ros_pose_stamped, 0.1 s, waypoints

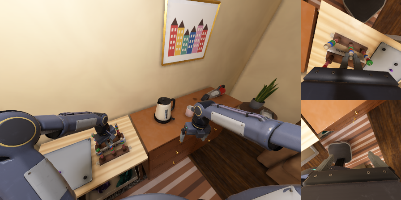R 364 -253 1063, 0 0 -100, 0 -100 0, 110. L 424 238 960, -1 -1 -100, -70 71 0, 15. Base. Camera 59 -5 1568, 80 -4 -60, -5 -100 0
right_pose: {position: {x: 0.3643, y: -0.2535, z: 1.0628}, orientation: {x: 1.000, y: -0.001, z: 0.002, w: 0.002}}
right_gripper: {position: 0.1100}
left_pose: {position: {x: 0.4242, y: 0.2380, z: 0.9596}, orientation: {x: 0.381, y: -0.925, z: 0.004, w: 0.006}}
left_gripper: {position: 0.0146}
base: {forward: 0.0000, left: 0.0000, turn_left: 0.000}

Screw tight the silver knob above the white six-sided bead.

right_pose: {position: {x: 0.3644, y: -0.2534, z: 1.0628}, orientation: {x: 1.000, y: -0.001, z: 0.002, w: 0.002}}
left_pose: {position: {x: 0.4237, y: 0.2376, z: 0.9595}, orientation: {x: 0.380, y: -0.925, z: 0.005, w: 0.006}}
left_gripper: {position: 0.0246}
base: {forward: 0.0004, left: -0.0004, turn_left: -0.001}
